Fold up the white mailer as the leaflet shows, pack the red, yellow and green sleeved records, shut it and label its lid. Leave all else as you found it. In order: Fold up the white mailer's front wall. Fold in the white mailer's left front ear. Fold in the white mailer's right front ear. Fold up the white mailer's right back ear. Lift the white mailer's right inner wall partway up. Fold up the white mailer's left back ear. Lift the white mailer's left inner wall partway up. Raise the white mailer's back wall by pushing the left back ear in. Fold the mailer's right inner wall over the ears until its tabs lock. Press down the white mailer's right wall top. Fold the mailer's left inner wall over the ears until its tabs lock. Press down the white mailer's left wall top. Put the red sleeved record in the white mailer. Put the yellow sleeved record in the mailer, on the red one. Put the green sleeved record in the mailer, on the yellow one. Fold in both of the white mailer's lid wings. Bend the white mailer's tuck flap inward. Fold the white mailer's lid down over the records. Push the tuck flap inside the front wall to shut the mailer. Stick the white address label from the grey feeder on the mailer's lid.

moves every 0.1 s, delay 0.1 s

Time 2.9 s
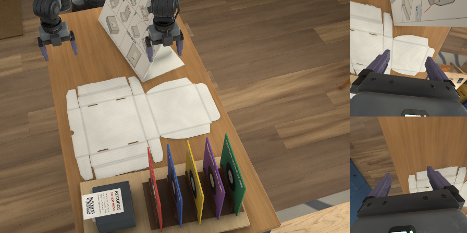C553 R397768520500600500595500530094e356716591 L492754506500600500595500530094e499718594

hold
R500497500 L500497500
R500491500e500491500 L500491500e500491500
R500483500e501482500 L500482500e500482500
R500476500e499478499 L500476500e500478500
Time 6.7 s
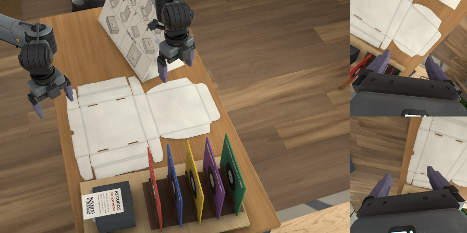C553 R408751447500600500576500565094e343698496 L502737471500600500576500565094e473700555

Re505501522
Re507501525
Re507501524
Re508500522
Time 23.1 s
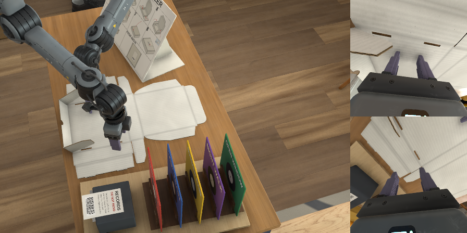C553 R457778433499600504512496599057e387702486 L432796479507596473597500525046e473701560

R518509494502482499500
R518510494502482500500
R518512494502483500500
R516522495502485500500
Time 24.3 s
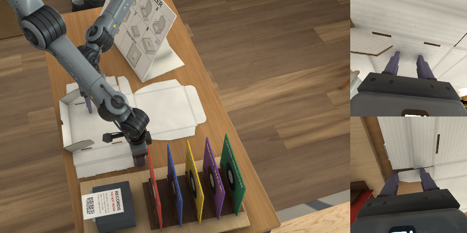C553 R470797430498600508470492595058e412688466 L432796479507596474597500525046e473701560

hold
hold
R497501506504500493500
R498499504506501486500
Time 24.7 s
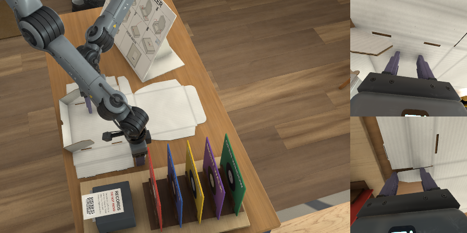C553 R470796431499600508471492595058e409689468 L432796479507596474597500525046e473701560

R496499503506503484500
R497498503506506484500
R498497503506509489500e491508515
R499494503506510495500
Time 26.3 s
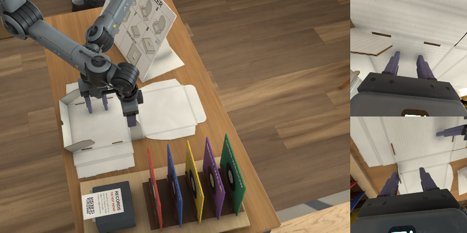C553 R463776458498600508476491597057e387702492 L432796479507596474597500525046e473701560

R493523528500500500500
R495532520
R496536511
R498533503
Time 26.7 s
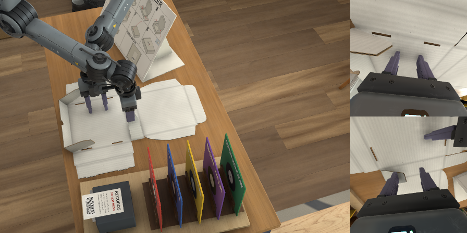C553 R461788469497600508475491597057e382703494 L432796479507596474597500525046e473701560

R499519500
R500502500
R501480497
R501459493
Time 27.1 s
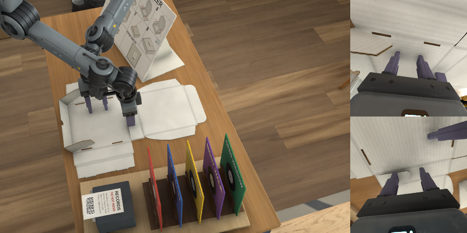C553 R461793469498600508475491597057e384703492 L432796479507596474597500525046e473701560

R499451487
R497454480
R491467468
R483482458500499500500
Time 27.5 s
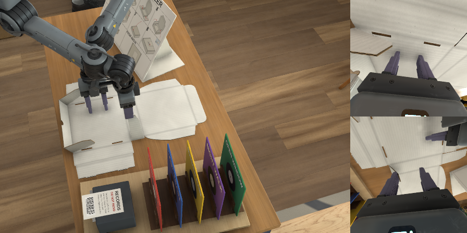C553 R460773462498600508475491597057e382703496 L432796479507596473597500525046e473701560

R478494453500498500500
R477502452500498501500
R479509452500498501500
R482514453500498500500
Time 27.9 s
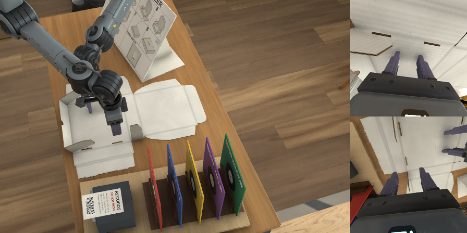C553 R452772441498600509473491596057e383703493 L432796479507596474597500525046e473701560

R483520454
R485525458499499500500
R490535471499499500500
R495543484
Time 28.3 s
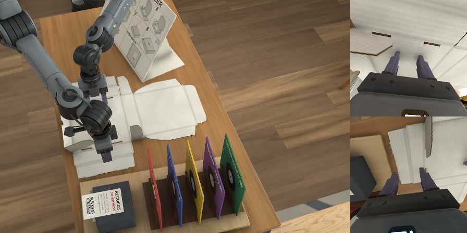C553 R445782422498600509471491595057e386701480 L432796479507596474597500525046e473701560

R497539495
R498527499
R498515503
R499506503
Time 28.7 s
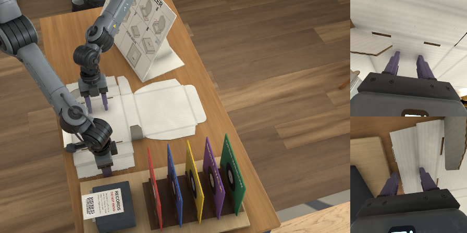C553 R444796420497600509471491595057e389697470 L432796479507596474597500525046e473701560

R497502507
R497501510
R497501508
hold
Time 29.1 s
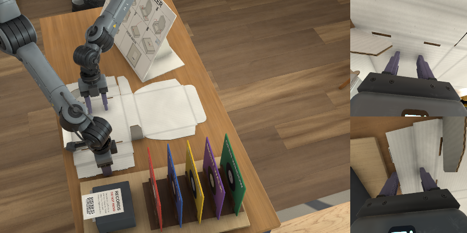C553 R444797422498600507471492595058e388698471 L432796479507596474597500525046e473701560

hold
R499501505504499493500
R500499504506500487500e497504513
R500499504506501487500
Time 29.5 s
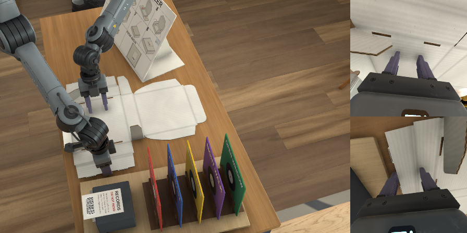C553 R444796422505599510471492595058e387699472 L432796479507596474597500525046e473701560

R500499504504501490500
R499499504503502491500
R499499504504503492500
R499499503509506495500
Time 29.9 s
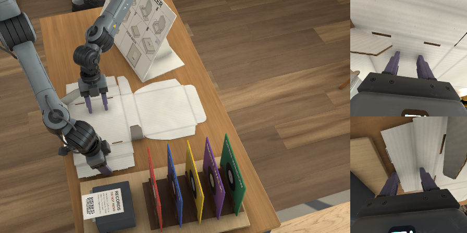C553 R444795422522597514473493596058e386700476 L432796479507596474597500525046e473702560

R500495503514508499500
R499487505517506503500
R498479508517503506500
R496475514511499510500
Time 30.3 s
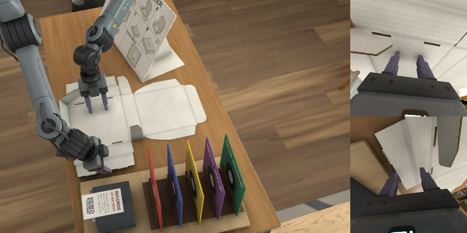C553 R445791422524592530481474595058e391698472 L431796479507596474597500525046e473702560

R494474520504496513500
R493475523499494515500
R491475524496493515500
R489480530491493511500
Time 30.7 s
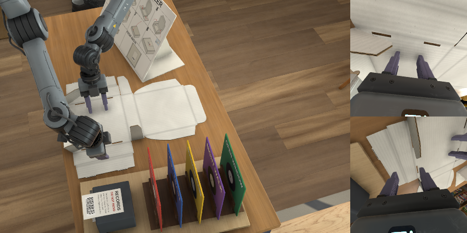C553 R443780430504594534482467593057e395698477 L431796479507596474597500525046e473701560

R489485534487494506500
R488492537486495501500
R490496532486497498500
R497498507491498497500
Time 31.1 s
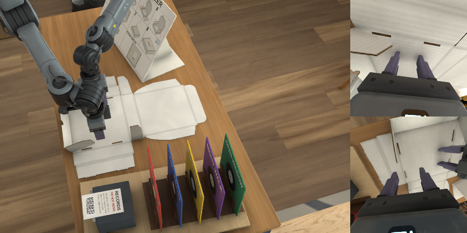C553 R439774444496599515476484596057e384703495 L431796479507596474597500525046e473701560

R505500478496499498500
R510502463
R508505466 L501507501
R505498477498500500500 L501494501500500500500
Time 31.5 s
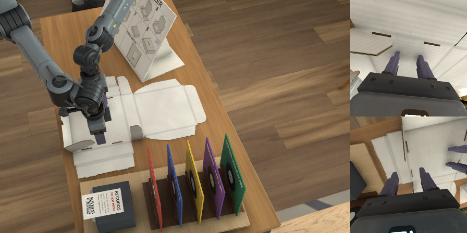C553 R441775436498600509474491596057e379703491 L431796479507596474597500525046e473701560

R501490490496500499500 L503481502500498500510
R489492512496500499500 L510475506501493502500
R475497528497500499500 L518480511503488504500
R469501536497500499500 L518485516504486505500
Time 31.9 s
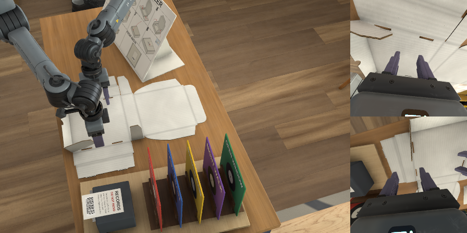C553 R438772435499600504474496597057e378703489 L435788480507597475595502532048e476702564

R470504534497500499500 L516488519504485505500
R476518524498500500500 L514492523503485504500
R484533515 L512496529503485503500
R490543507 L510499532503484503500
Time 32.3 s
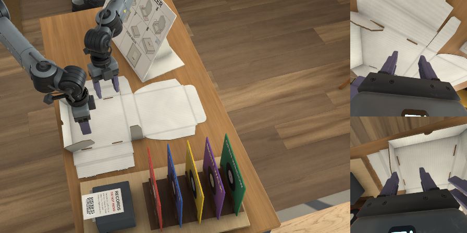C553 R427778448500600500474500597057e360703499 L441783490504598482585506552056e477703576

R493544503 L508500534503484503500e503498529
R495536500 L508500535504484503500
R499526500 L509499535503485503500
R500518500 L508499535503485503500
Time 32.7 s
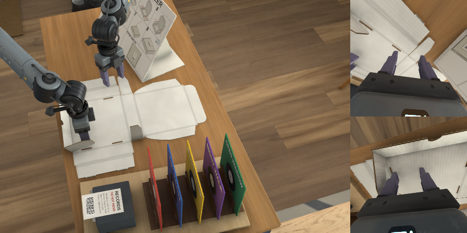C553 R424794449499600500474499597057e355702490 L445783505503599488569506572056e477702589

R500514500 L508500532503482503500
R500510500 L505500519501469504500
L503500506500455504500
L500500500499449504500
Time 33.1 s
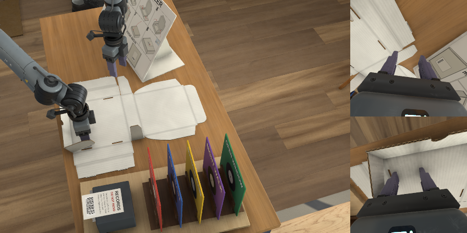C553 R424797449500600500474500597056e356701488 L448783516501600491536508593056e473699602

L500503500499452504500e474500501
L501516501500470502500
L501529500
L501531500500499500500
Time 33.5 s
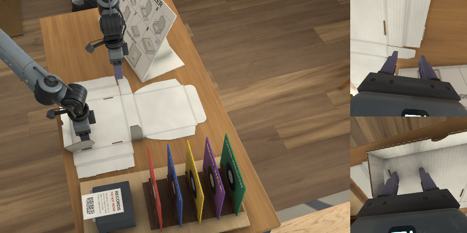C553 R424797449500600500474500597056e356701488 L448788516501600492479508598056e461700603

L501525499
L501514499
L502505497
L503501494
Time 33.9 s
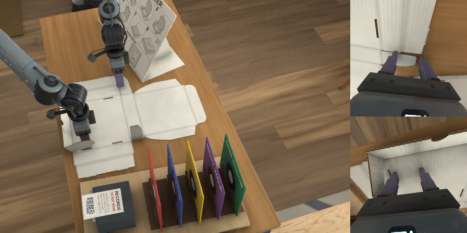C553 R424797449500600500474500597056e356701488 L448797515501600492479508598057e457700599

L504500490
L504500490
hold
R500510501500500500500
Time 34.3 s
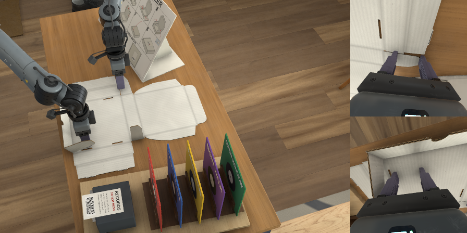C553 R424797449500600500475500597056e356701487 L448797513501600493479507598057e457701597

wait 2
L500496502
L499490505498501499489
L499476503499503499500
L499465498500506499500
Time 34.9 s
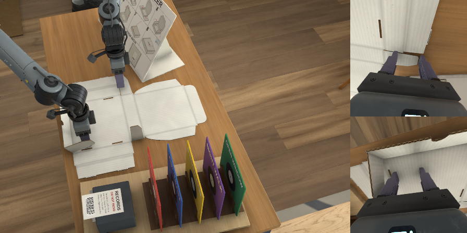C553 R424797449500600500475500597056e356701488 L448795514502600492480508598056e457700599

L499472491499511498500
L498486488499516497500
L497495486500518497500
L497499486500518497500
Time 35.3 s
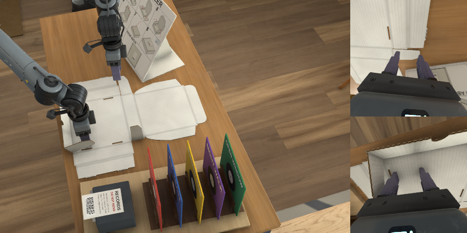C553 R424797449500600500475500597056e356701487 L447784511503599490496510599047e465701599

L497500486499517498500e512503486
L497500486499517498500e511502486
L498500486500517497500e509502485
L497500485499517497500
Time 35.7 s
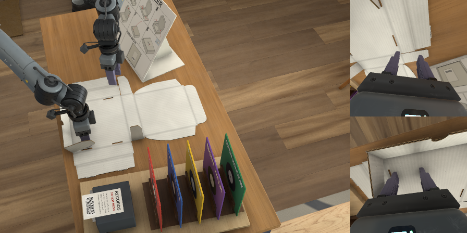C553 R424797449500600500475500597056e356701487 L445784505504599488523510597047e470702592

L497500486499517497500
L497500486499518497500
L497500486500518497500
L497500485500517498500
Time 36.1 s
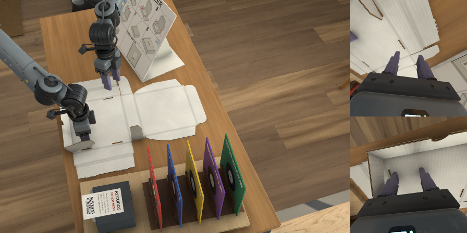C553 R424797449500600500475500597056e356701488 L444784498506599486548510587047e473703586

L497500485499517498500
L497500486499517497500
L497500486499517497500
R500507501 L496500486499517497500
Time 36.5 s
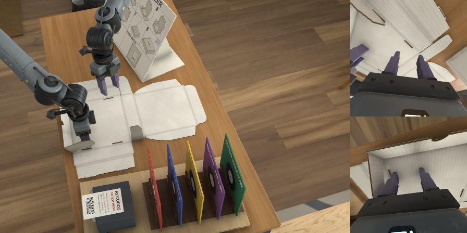C553 R424797449500600500475500597056e356701487 L442784491506598483569508572047e475703579

R500489502 L495502486499517497500
R500468502 L494504486499517497500
R501453499 L490506486498517497500
R502452496 L487509486498517496500
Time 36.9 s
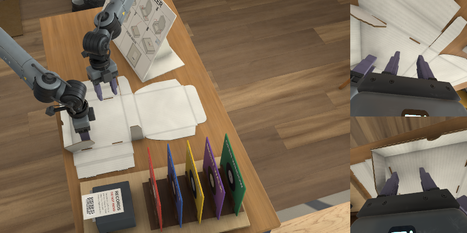C553 R424790449500600500475500597057e354702491 L440785485506598480586505551047e476703572

R509461485501499500500 L482515487497517495500
R517472473502499501500 L480519487496515496500
R524484464503499502500 L488519491497509498500
R528494461504498501500 L497517497499503499500
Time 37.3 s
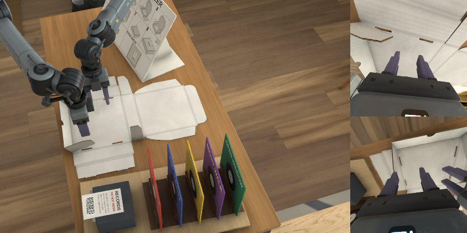C553 R428774443500600501474499596057e365703498 L432791479507596474596501528047e475702562

R528499461503497501500 L500516501
R527502462503498501500 L499514500
R522516468502499501500 L500510500
R515531477501499501500
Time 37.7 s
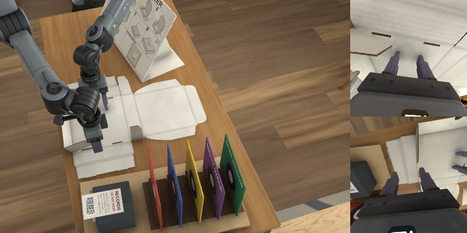C553 R441773426498600507471493595057e382702482 L432796478507596473597500525046e473701559

R505542489
R501545496
R497540501
R497528501
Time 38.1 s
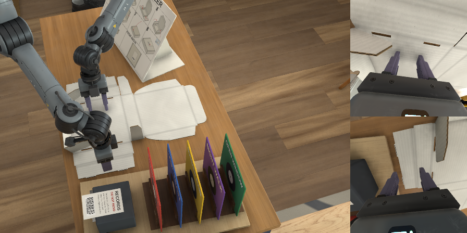C553 R445789420497600509470491595057e386697467 L432796478507596474597500525046e473701559

R498515502
R498506503
R498502506
R496501509
